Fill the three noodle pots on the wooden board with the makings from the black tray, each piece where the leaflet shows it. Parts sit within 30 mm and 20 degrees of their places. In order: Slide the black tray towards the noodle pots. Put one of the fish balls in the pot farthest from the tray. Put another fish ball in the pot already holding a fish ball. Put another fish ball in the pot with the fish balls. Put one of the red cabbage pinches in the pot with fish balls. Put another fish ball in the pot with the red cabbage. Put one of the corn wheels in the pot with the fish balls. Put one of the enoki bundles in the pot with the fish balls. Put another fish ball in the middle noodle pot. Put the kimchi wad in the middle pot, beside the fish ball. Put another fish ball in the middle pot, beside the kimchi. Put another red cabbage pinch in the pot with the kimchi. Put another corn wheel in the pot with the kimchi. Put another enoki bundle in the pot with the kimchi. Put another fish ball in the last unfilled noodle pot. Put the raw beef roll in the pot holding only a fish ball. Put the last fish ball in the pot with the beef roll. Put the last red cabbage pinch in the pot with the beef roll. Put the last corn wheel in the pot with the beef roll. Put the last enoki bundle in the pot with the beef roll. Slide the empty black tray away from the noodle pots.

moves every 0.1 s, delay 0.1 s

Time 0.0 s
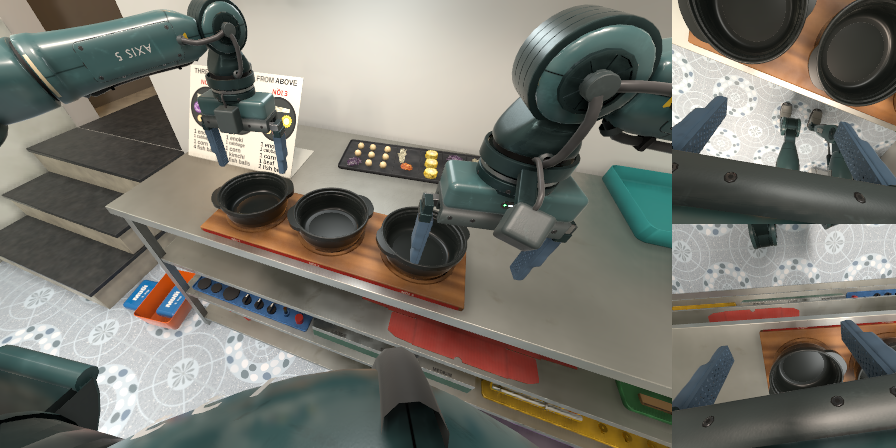C545 R539571300500600499402500521110e609527277 L461573361499600500598501478110e403527312 E512545

hold
B501500503
B505500512
B509499525
B514499537
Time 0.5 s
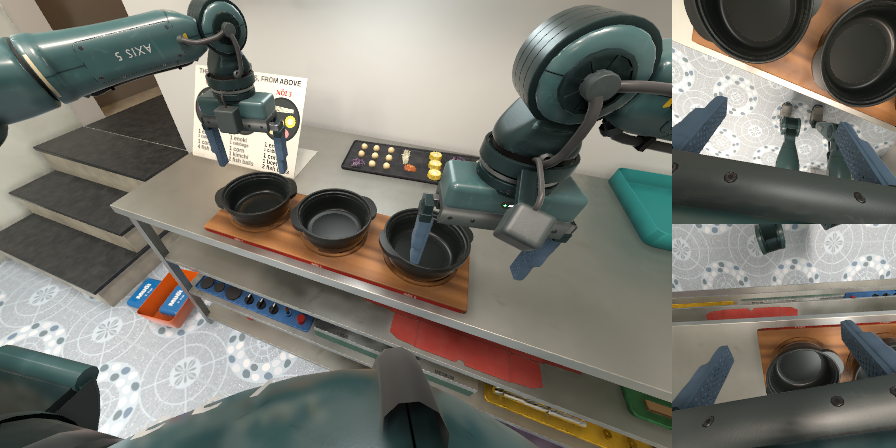C545 R539571300500600499402500521110e610527276 L461573361499600500598501478110e404527313 E512545

B518499548
B522500557
B524500565
B527499572
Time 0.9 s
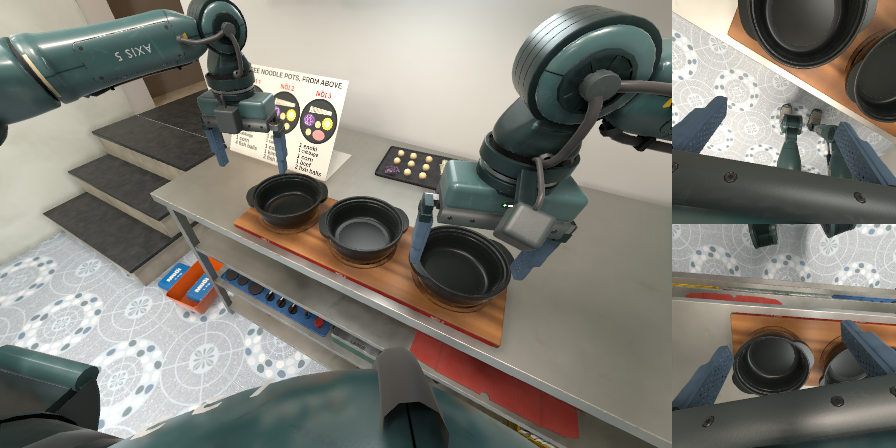C545 R539571300500600499402500521110e610527273 L461573361499600500598501478110e405527313 E512545

B528499576
B529500578
B529500578
B528499576
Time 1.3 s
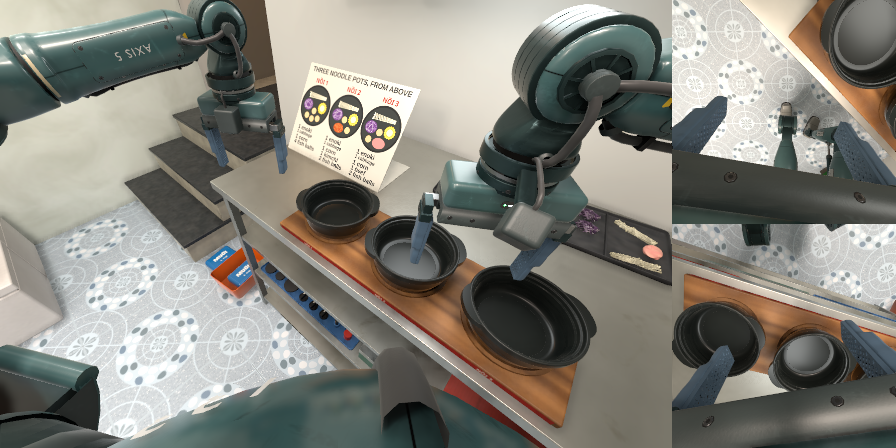C545 R539571300500600499402500521110e610527272 L461573361499600500598501478110e405527314 E512545

B527499572
B525500565
B521500557
B518499548
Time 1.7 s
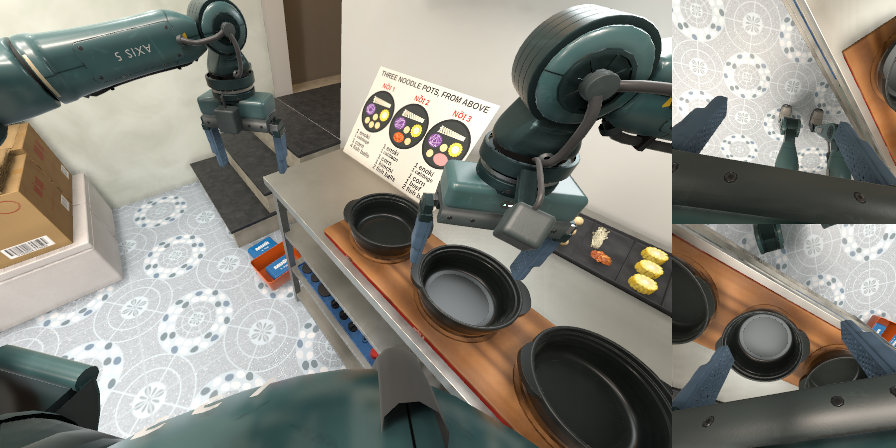C545 R539571300500600499402500521110e610527273 L461573361499600500598500478110e405527313 E512545

B514499538
B509499526
B504500513
hold
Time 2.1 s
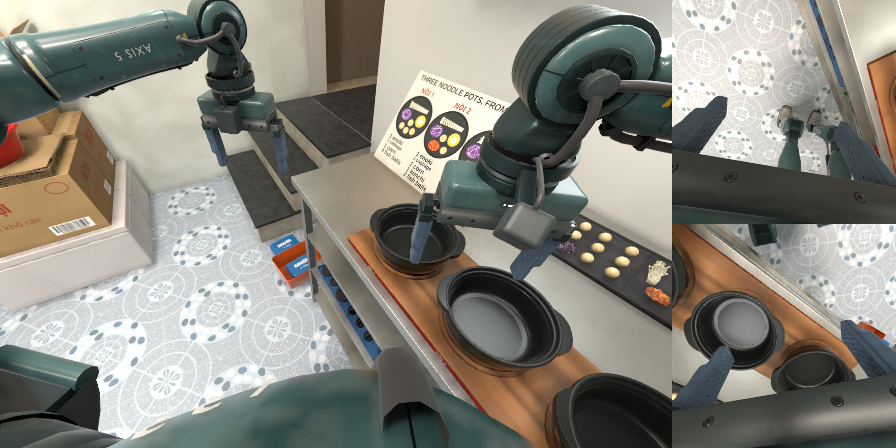C545 R539571300500600499402500521110e609527276 L461574361500600500598500478110e404527312 E512545

hold
hold
hold
hold
E491498
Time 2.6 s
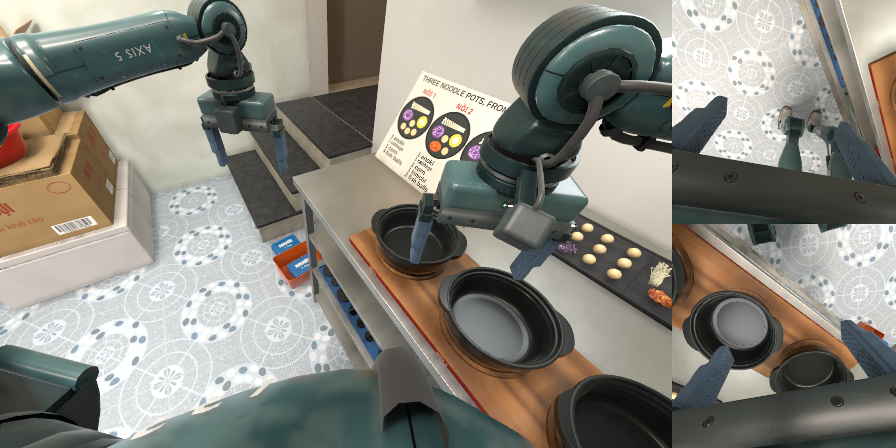C545 R539571300500600499402500521110e609527277 L461573361499600500598501478110e403527312 E512545

E467494
E433487
E400481
E377476
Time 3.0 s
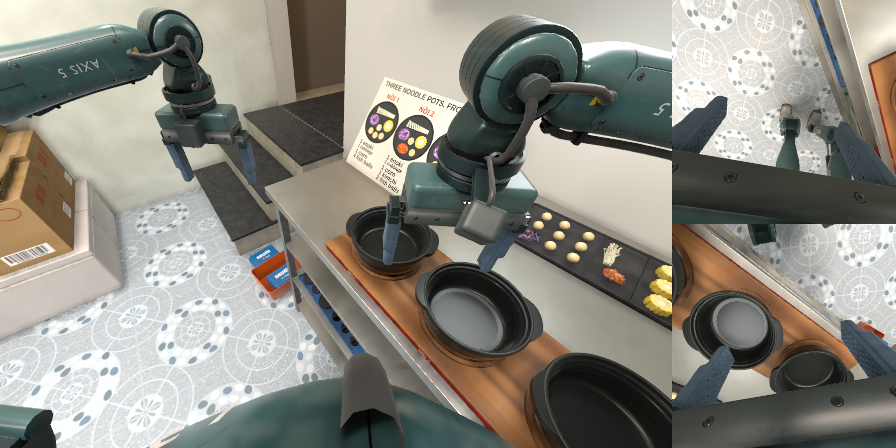C543 R527572305500600499400500505110e600528294 L440574353499600500600501494110e391528296 E502543

E369475
E377476
E401481
E435487
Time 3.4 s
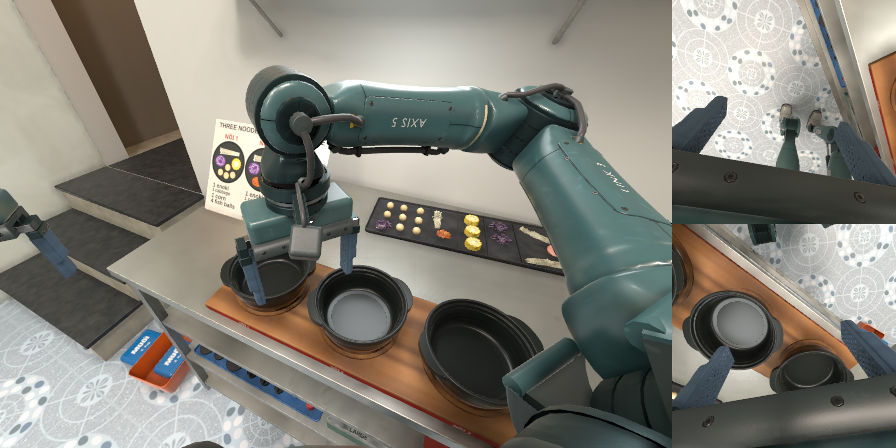C537 R485574309501600499411500454110e553530336 L385576305500600500589501546110e373530231 E472537

hold
hold
hold
hold
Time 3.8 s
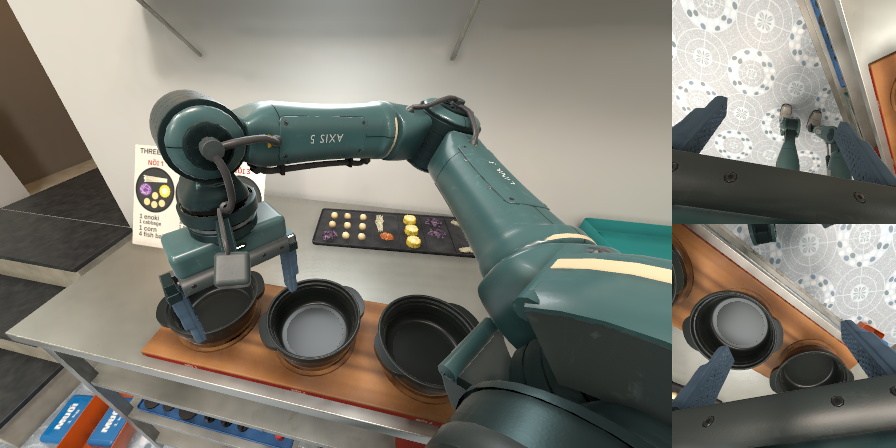C535 R472574305501600499420500440110e535531344 L375577285500600499580501560110e374531210 E462535

hold
hold
R510505512500507500460
R521509526500514500460
R530512535500520500460
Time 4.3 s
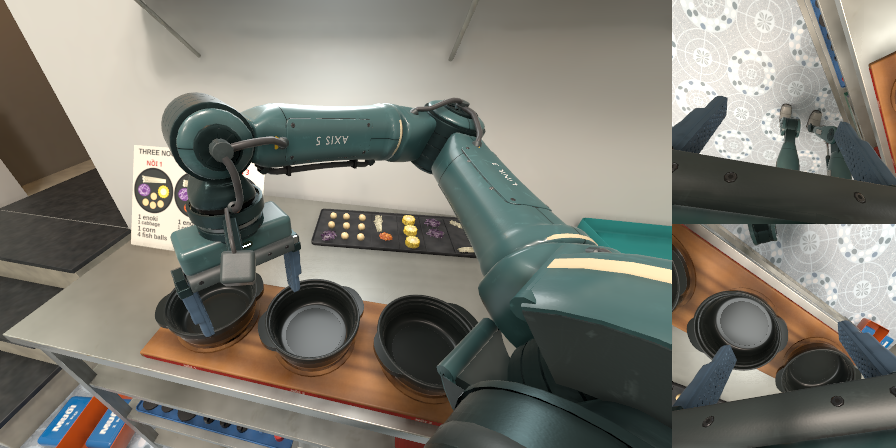C535 R474576308501600500417500445100e537531344 L374577285500600500580500560110e374531210 E462535

R532514538500524500460
R533514540500526500460
R533514540500526500460
R533514540500528500468
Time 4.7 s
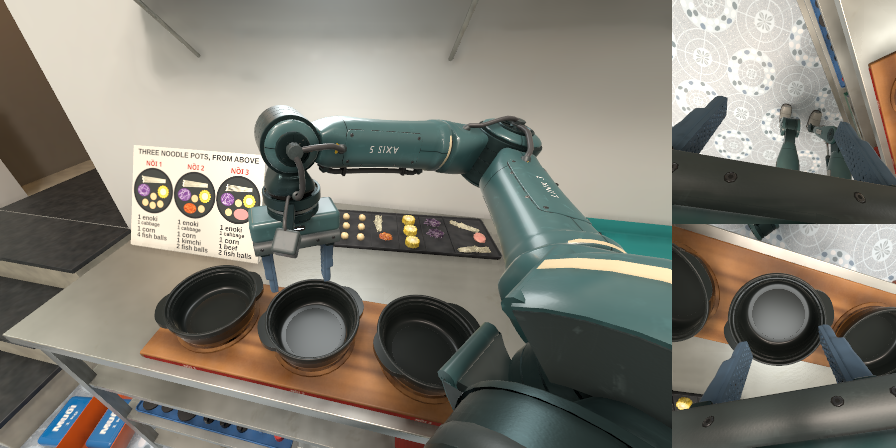C535 R488582324501600499403500477064e557537343 L374577285500600500580500560110e374531210 E462535

R533515540501529500500e539506486
R532514540501530500500
R533514540500530500500
R533514540500530500500
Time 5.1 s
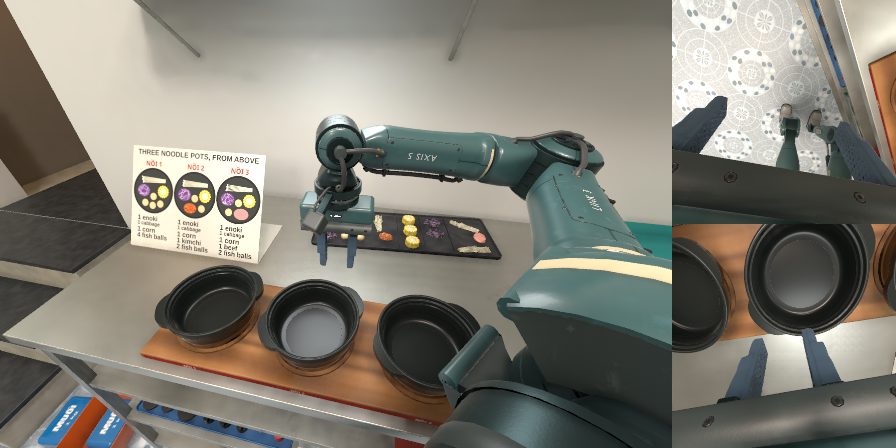C535 R502588341500600499402500520037e575541337 L374577285500600500580500560110e374531210 E462535

R533514540501531500500
R533514540501531500500
R533514539500531500500
R532514539500530500500
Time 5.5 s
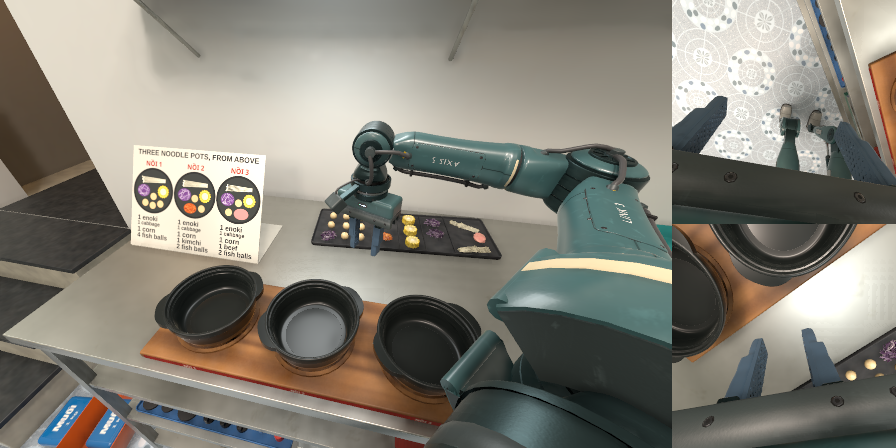C535 R516594358500600500421500561037e585544331 L374577285500600500580501560110e374531210 E462535

R532514539500530500500
R533514540501530500500
R533514540501529500500
R533514540501528500500
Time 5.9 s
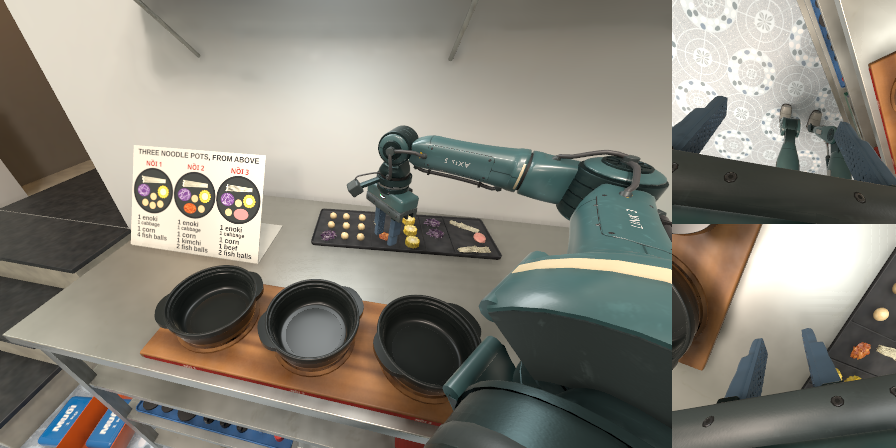C535 R531600375500600500456501590037e589545328 L374577285500600499580501560110e374531210 E462535

R533514540500527500500
R533514540500526500500
R532513539501524500500e490499508 Le500500499
R528512536501521500500
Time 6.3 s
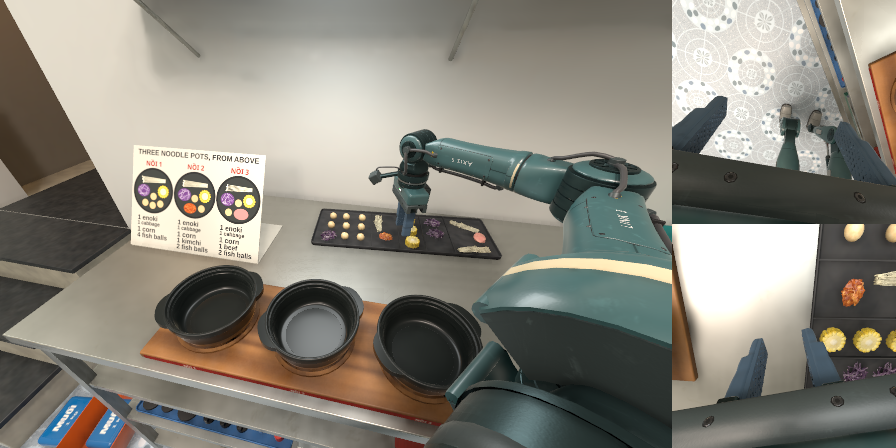C535 R545606391500600499494501600037e588546329 L374577285500600499580501560110e374531210 E462535

R523509530501517500500
R513506517501509500500
hold
hold
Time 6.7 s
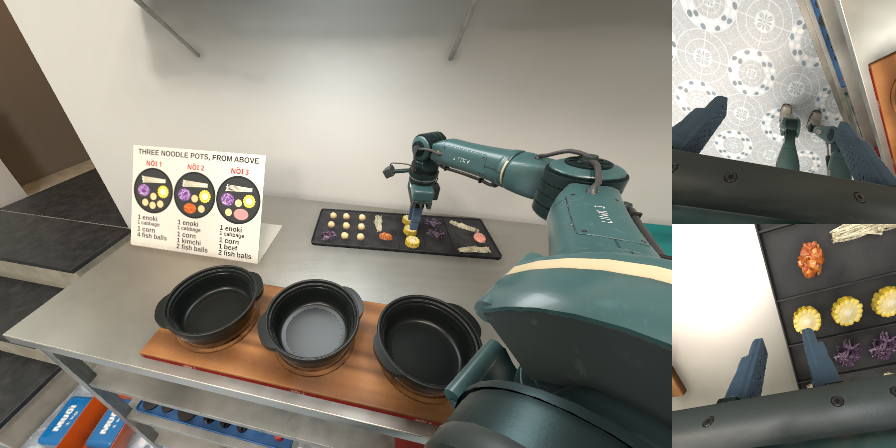C535 R554610401500600500515500599037e583547333 L374577285500600499580501560110e374531210 E462535

hold
R497513496
R495527492
R494536490
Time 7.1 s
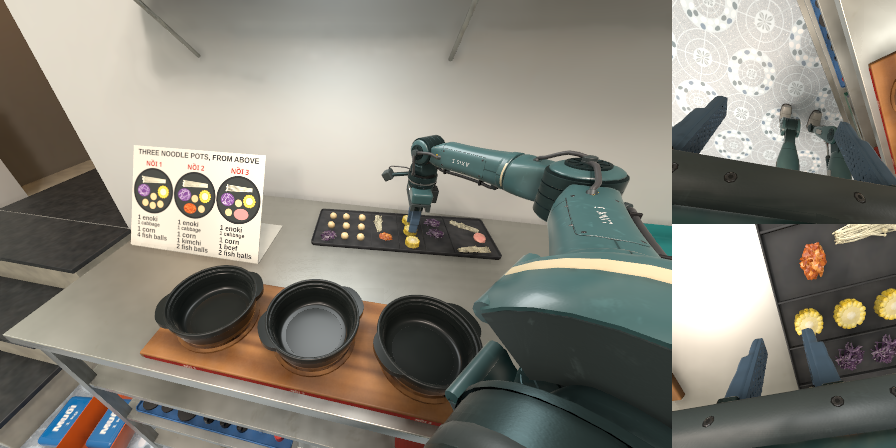C535 R553613400500600500514500599037e583547333 L374577285500600499580501560110e374531210 E462535

R494536491
R495534493
R497529496
R499522499
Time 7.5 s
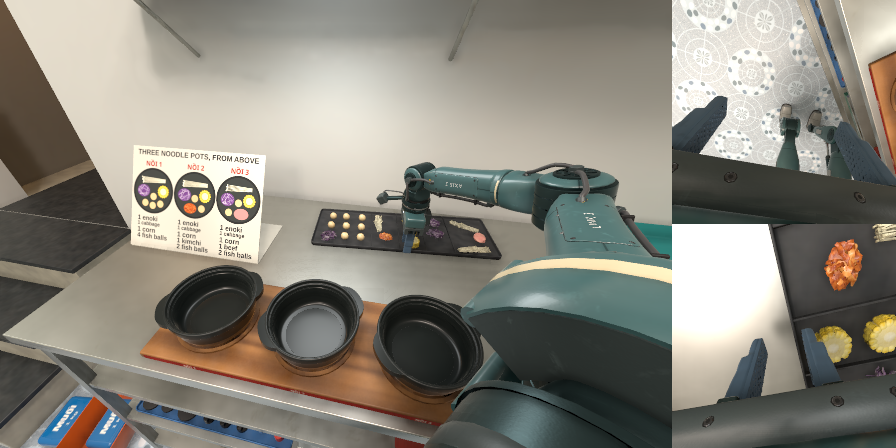C535 R551628397500600500514500599037e583551332 L374577285500600499580501560110e374531210 E462535

R499516500
R499509498
R499507495
R498506492498499500500
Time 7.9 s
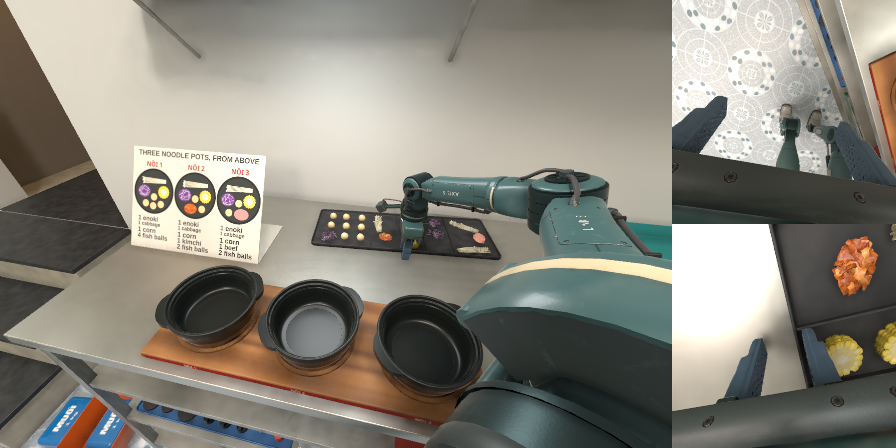C535 R550633397500600502514498599037e582552333 L374577285500600500580500560110e374531210 E462535

R498506488
R497507485
R498507484
R498507482
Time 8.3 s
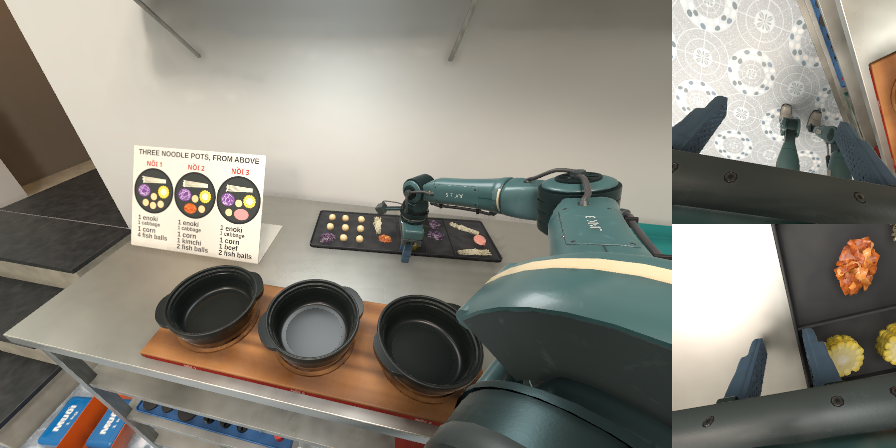C535 R549632393499600502514498599037e585552332 L374577285500600500580500560110e374531210 E462535

R497507480
R497507477
R496507475
R496507474
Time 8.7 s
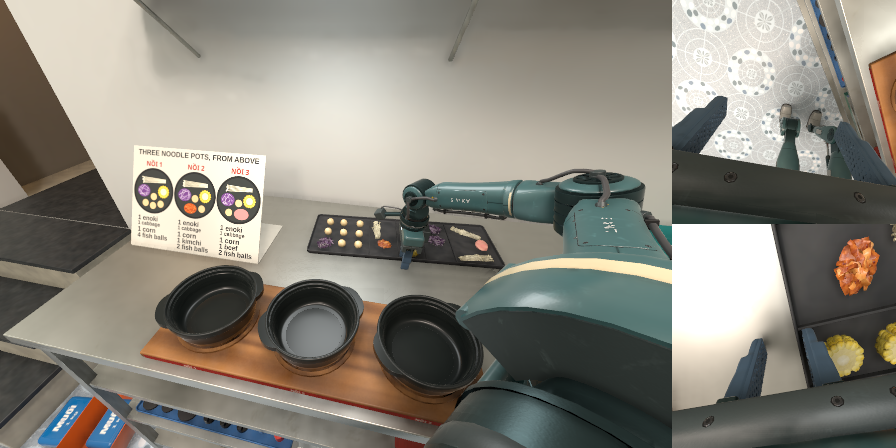C535 R548632386499600502514498599037e589551329 L374577285500600500580500560110e374531210 E462535

R496507474
R496507474
R496507473
R496507474
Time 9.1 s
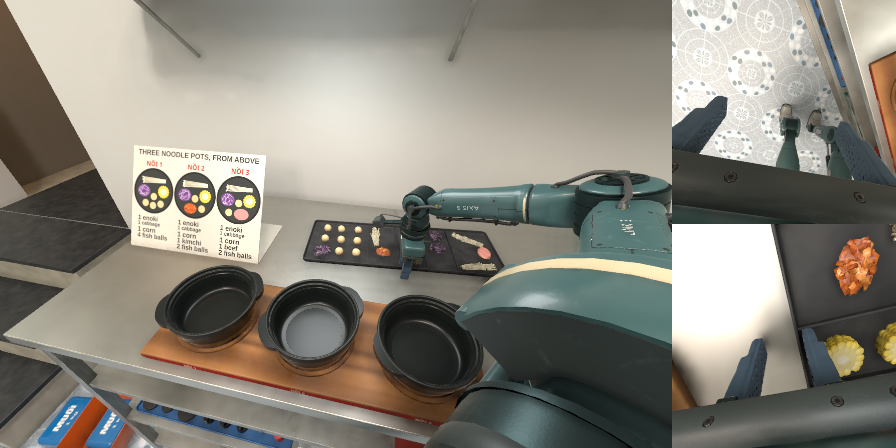C535 R545632377499600503514497599038e593549325 L374577285500600500580501560110e374531210 E462535

R497508475
R498508478
R498508479
R498508481
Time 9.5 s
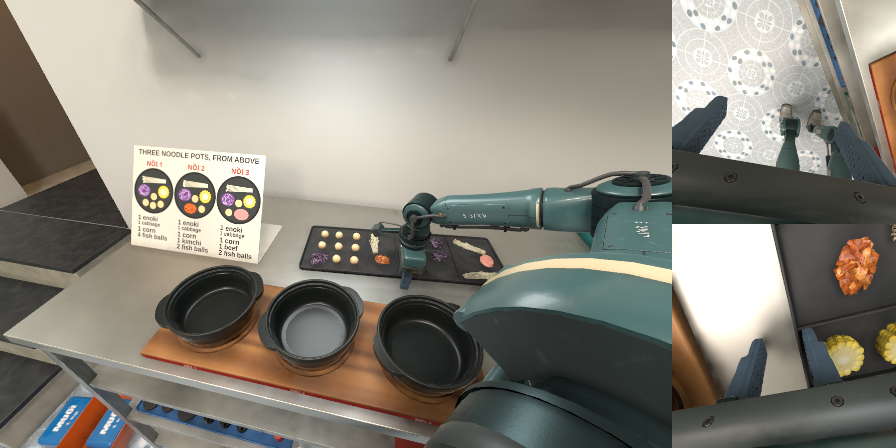C535 R544632369499600503514497599038e596548322 L374577285500600500580500560110e374531210 E462535

R499508483
R500508485
R500508488
hold
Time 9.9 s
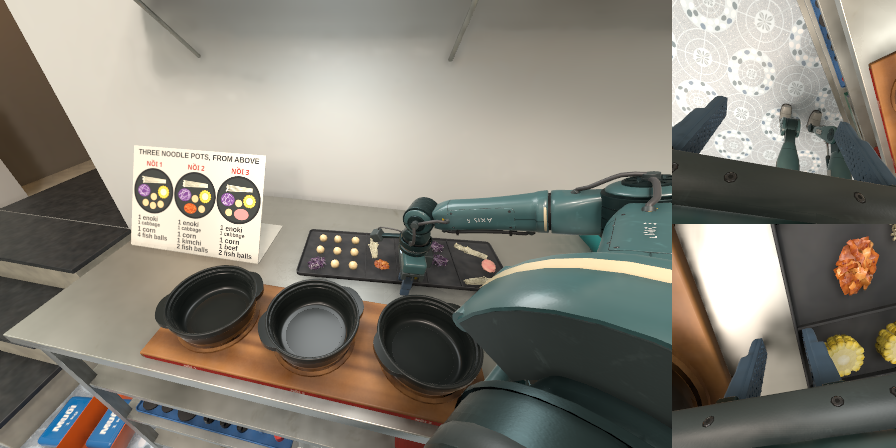C535 R543632365499600503514497599038e598548321 L374577285500600500580500560110e374531210 E462535

R501508496
hold
hold
hold
R500494498497499499496
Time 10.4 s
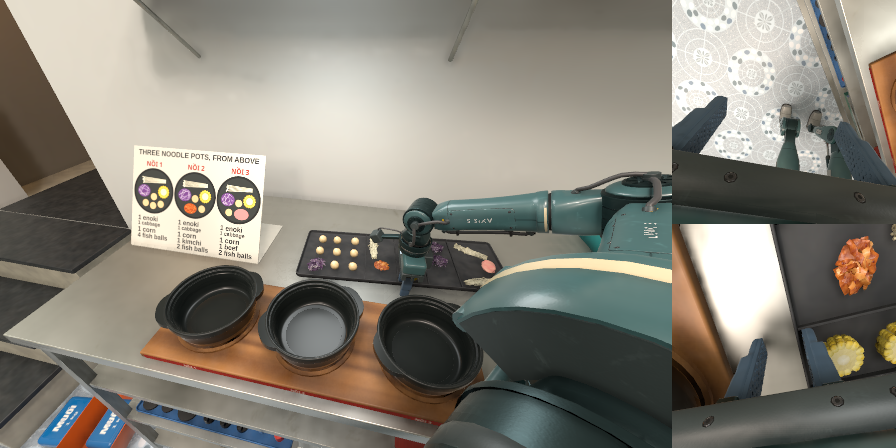C535 R543632364499600502514498599037e598548321 L374577285500600500580500560110e374531210 E462535

R498481502497497499500
R490473516499492500500
R483476528500486500500
R478484534500482499500
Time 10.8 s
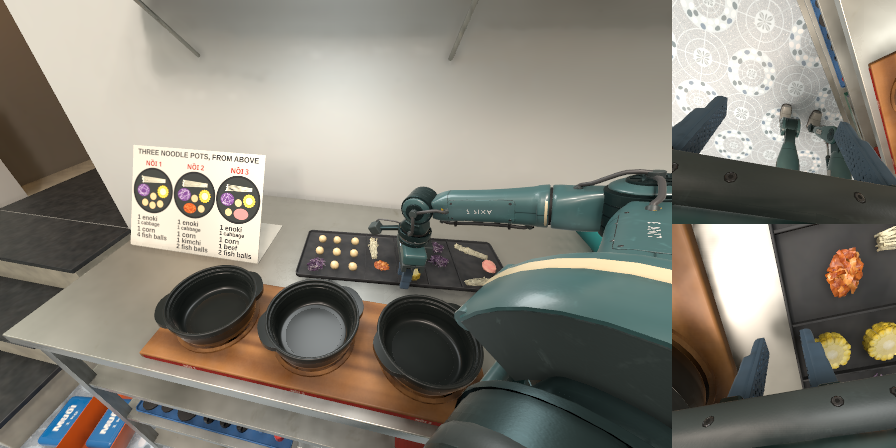C535 R541626367500600501508500600033e597547321 L374577285500600499580501560110e374531210 E462535

R478489536500482499500e471503525
R478493535500482500500e470500523
R479494535501481500500
R479495534501481500500
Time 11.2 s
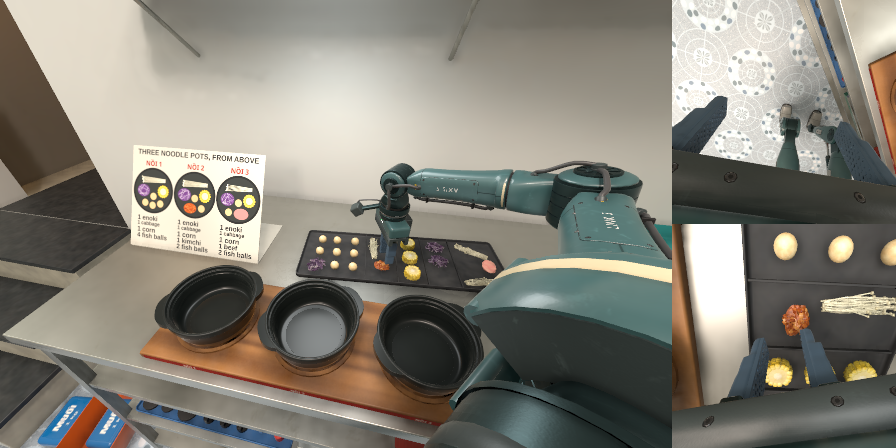C535 R532620381500600500482500598033e585549331 L374577285500600499580501560110e374531210 E462535

R479495535501482500500
R478495536501482499500
R478495536501482499500
R478495535501483500500
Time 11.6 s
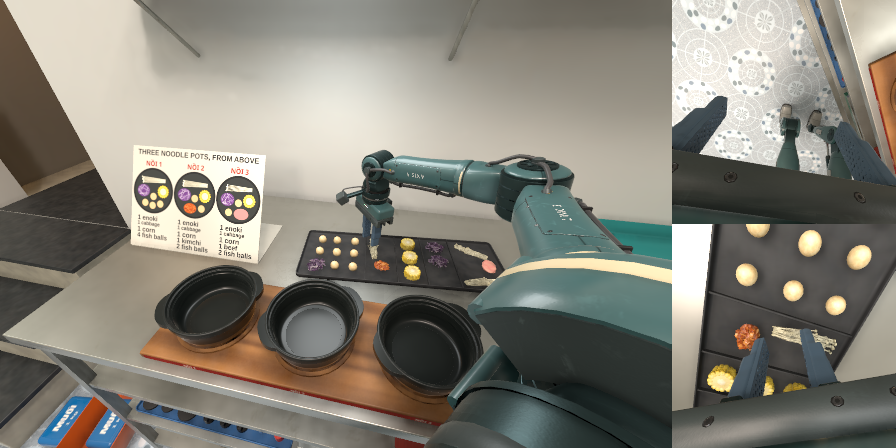C535 R523619396500600500456500590033e570550340 L374577285500600499580501560110e374531210 E462535

R481495532501486500500
R488497520501492500500
hold
hold
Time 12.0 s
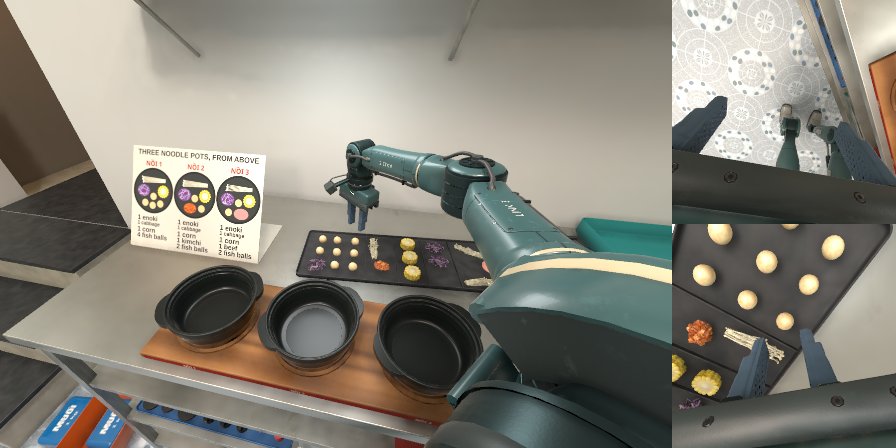C535 R515617409500600499439500579033e552551344 L374577285500600499580501560110e374531210 E462535

hold
hold
hold
R500513499
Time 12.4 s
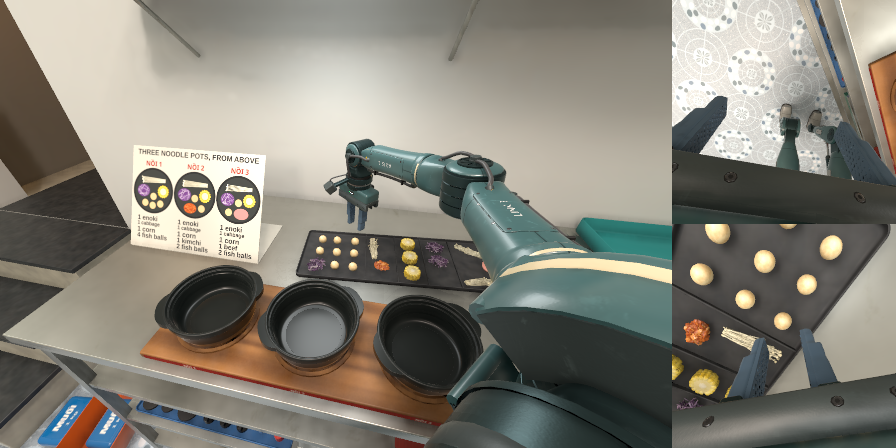C535 R515617409500600500439500579033e552551344 L374577285500600499580501560110e374531210 E462535

R500525498500500499500
R499531498
R499528499
R500522500
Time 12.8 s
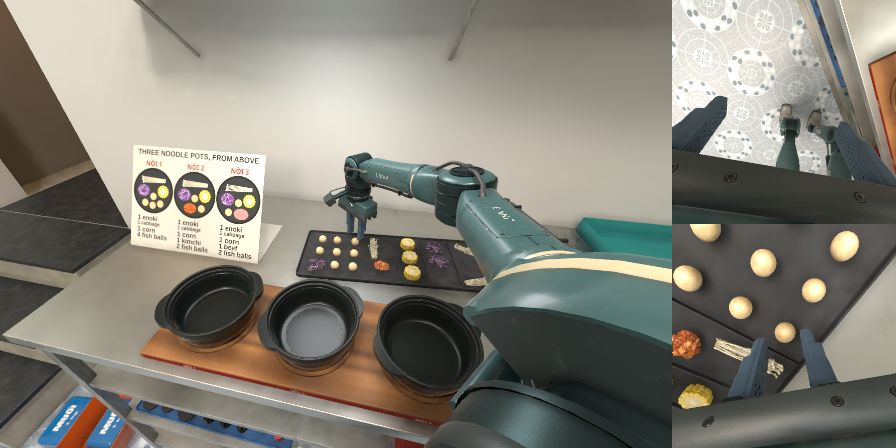C535 R515627408501600500439501579033e551555344 L374577285500600499580501560110e374531210 E462535

R500516501
R500509500
hold
R500500500
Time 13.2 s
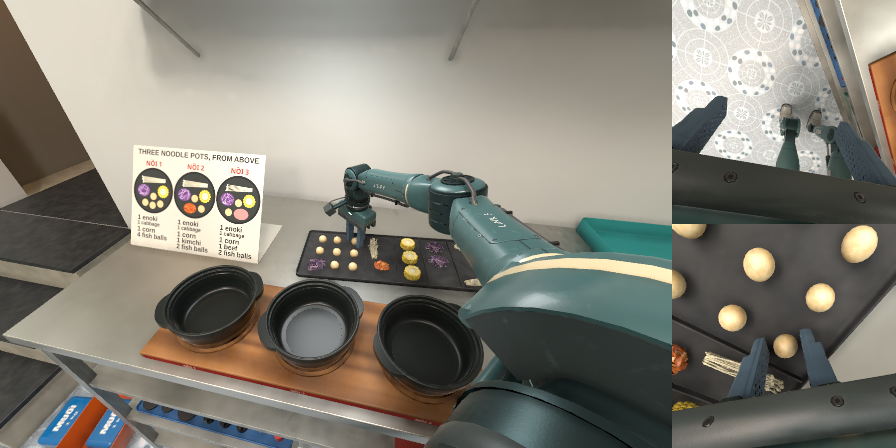C535 R515633408500600500439500579033e549558344 L374577285500600499580501560110e374531210 E462535

hold
hold
R500500500500501500484
hold
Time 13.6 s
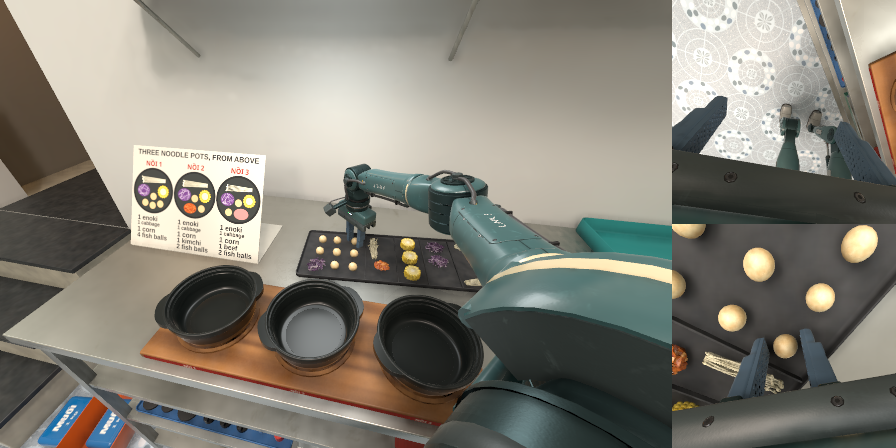C535 R515633408500600500439500579033e549558344 L374577285500600499580501560110e374531210 E462535

hold
hold
R500497500
R499483498
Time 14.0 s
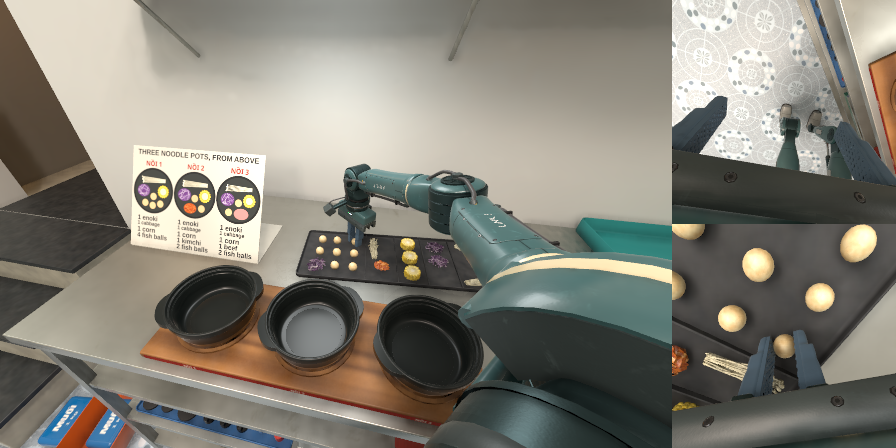C535 R515633408500600500440500580021e549558344 L374577285500600499580501560110e374531210 E462535

R496468495500499500500
R487461487500496500500
R477463479500494500500
R468471471500492500500
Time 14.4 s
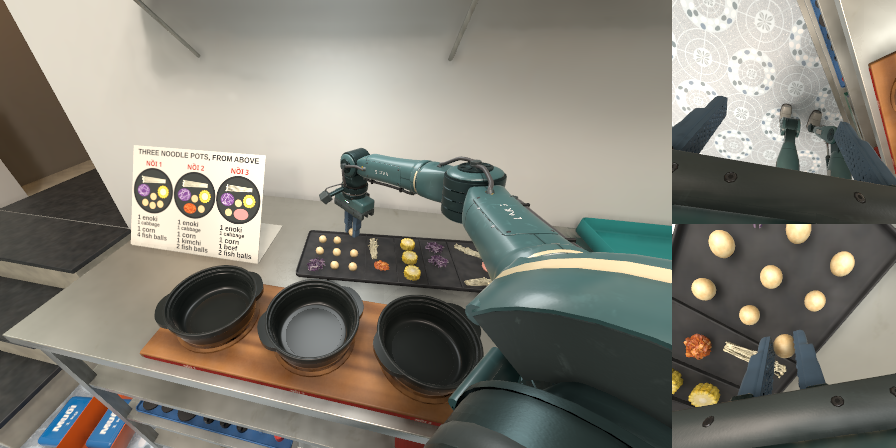C535 R511620404500600500437500577021e553553344 L374577285500600499580501560110e374531210 E462535

R464479467499491500500
R462485465499491500500e496492501
R460490463499490500500e491491502
R459493463500490500500e487496502
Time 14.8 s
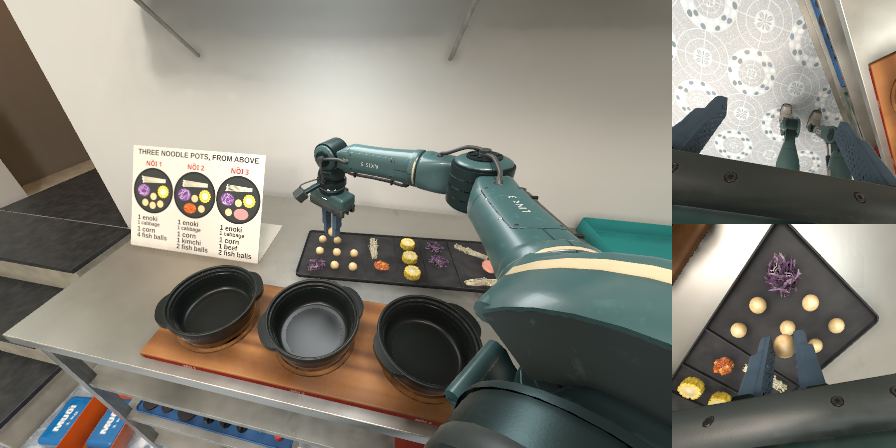C535 R495611391500600501427500569021e555548344 L374577285500600499580501560110e374531210 E462535

R459495463500490500500e484499502
R459497463499489500500e480499502
R460498464499489500500
R460498464500489500500
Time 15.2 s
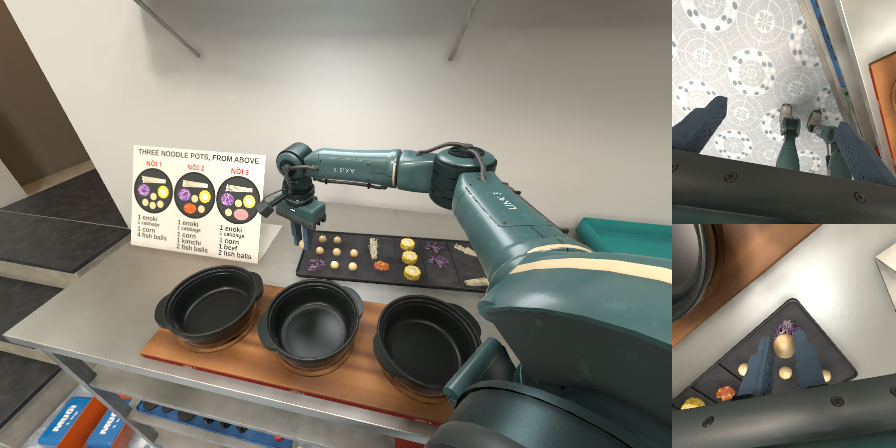C535 R478609375500600500417500556021e548547345 L374577285500600499580501560110e374531210 E462535

R460499463500489500500
R460499463500490500500
R460499463500490500500
R460499463500490500500
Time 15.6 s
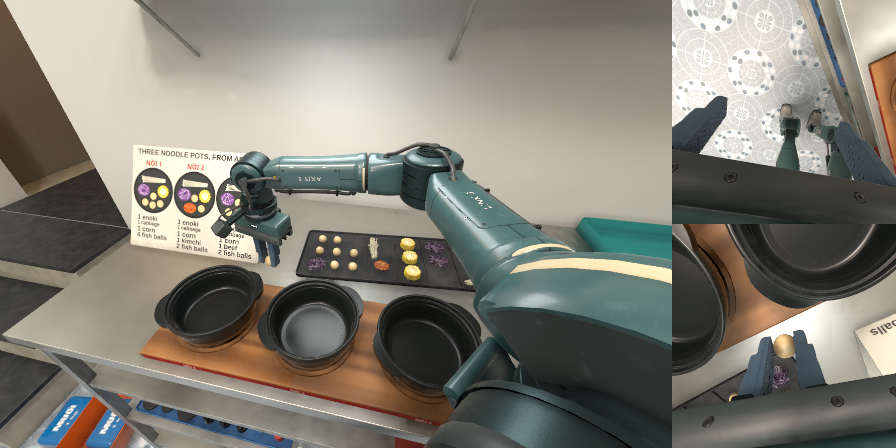C535 R461608360501600501410500543021e536547345 L374577285500600499580501560110e374531210 E462535

R459499463500490500500
R460498464500491500500
R460498464500491500500
R464498468500492501500
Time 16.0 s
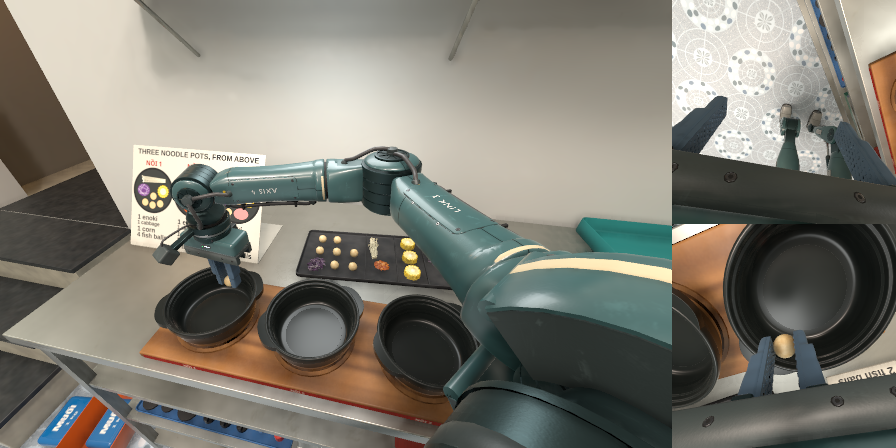C535 R443607344501600501404501530021e520547343 L374577285500600499580501560110e374531210 E462535

R470499473500494501500
R483500484
hold
R500500500
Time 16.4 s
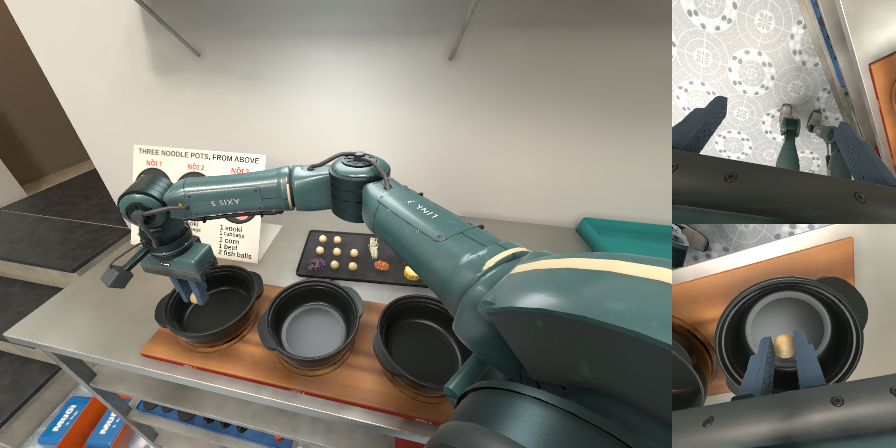C535 R433607335500600501403500523021e508547338 L374577285500600499580501560110e374531210 E462535

hold
R500501499
R499508493
R498518488500499500500
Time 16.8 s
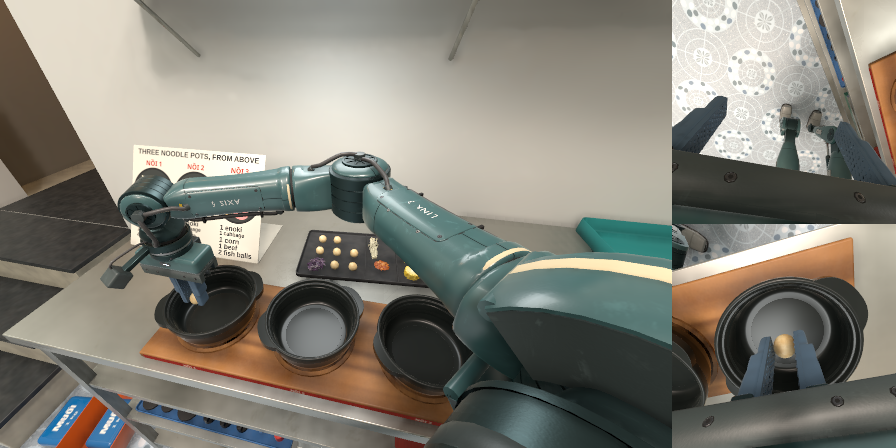C535 R433607334500600500403500523021e508547338 L374577285500600499580501560110e374531210 E462535

R498527489
R499532494
R499531498499500500500
R500528500
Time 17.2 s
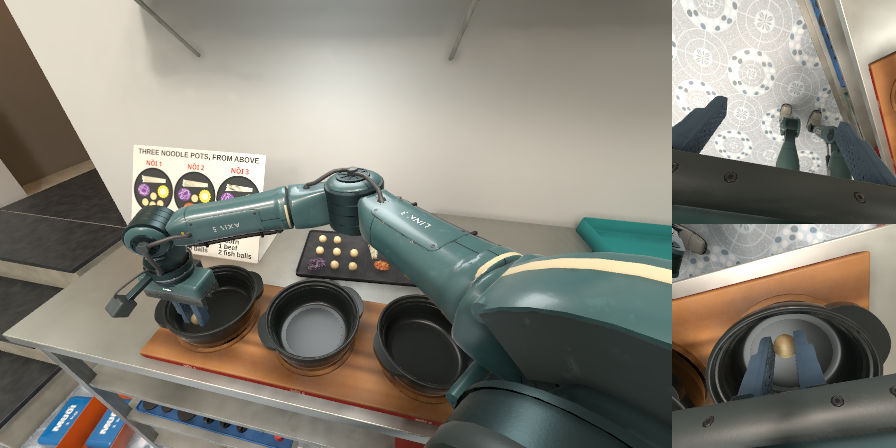C535 R432619330500600500402500522021e507553337 L374577285500600499580501560110e374531210 E462535

R500521501
R500515500
R500508500
hold
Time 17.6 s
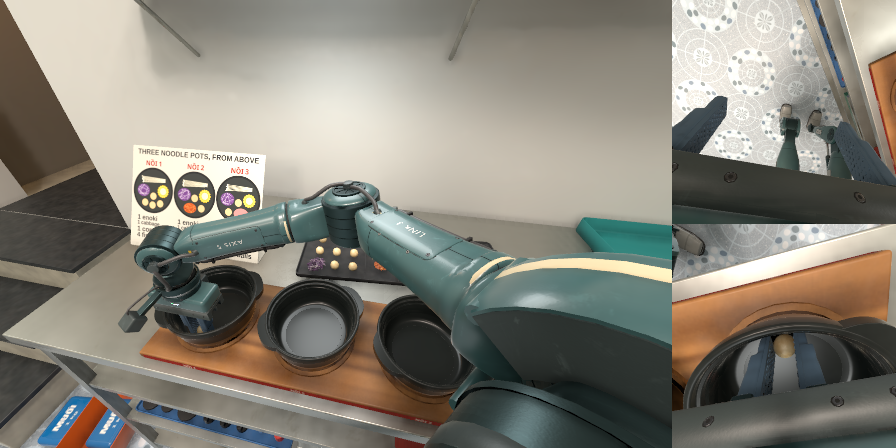C535 R432627330500600500402500522021e506557336 L374577285500600499580501560110e374531210 E462535

hold
R500502500500500500510
R500502500500500500506
hold
hold
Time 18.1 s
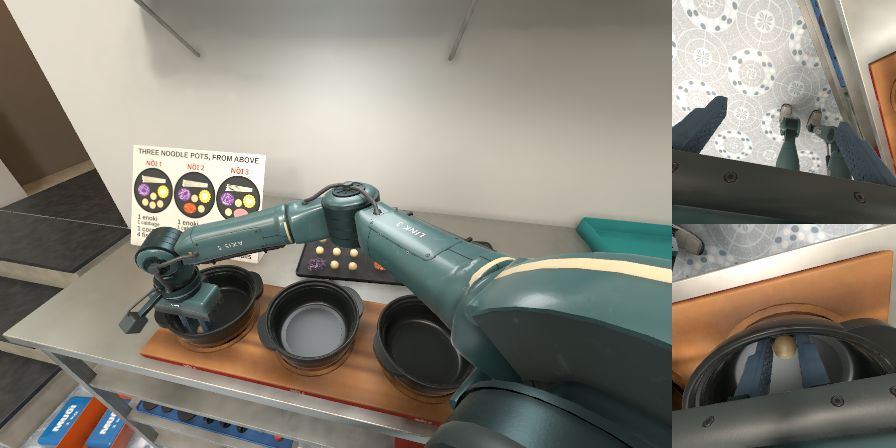C535 R432628330500600500402500522027e506558336 L374577285500600499580501560110e374531210 E462535

R500496500
R501482502
R504467505500501500500e506479506
R513461515500506500500
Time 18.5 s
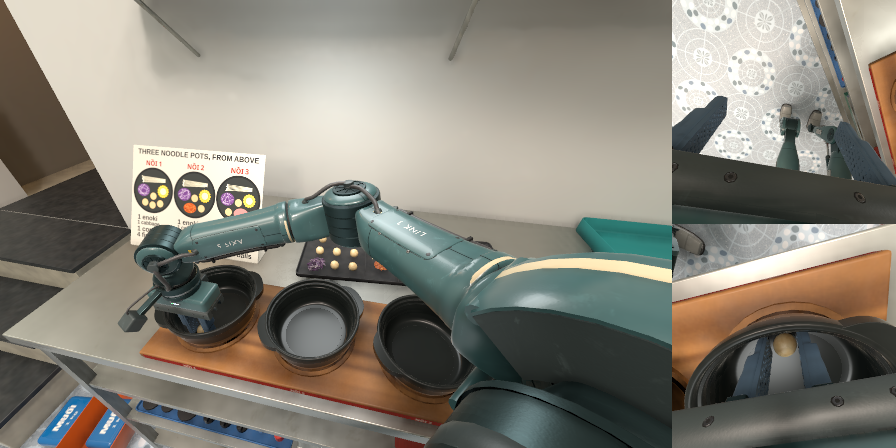C535 R432625331500600500402500522027e506556337 L374577285500600499580501560110e374531210 E462535

R522464526500512500500
R530473535499515500500
R534483541500516500500
R536491543500517500500
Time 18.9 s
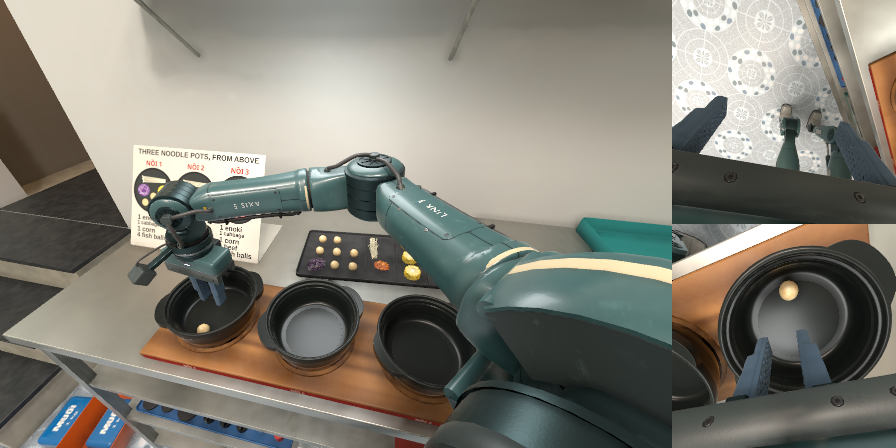C535 R441610340500600500407500536027e516548341 L374577285500600499580501560110e374531210 E462535

R536496544500518500500
R536500544499519500500
R536502545500519500500
R536504544500519500500
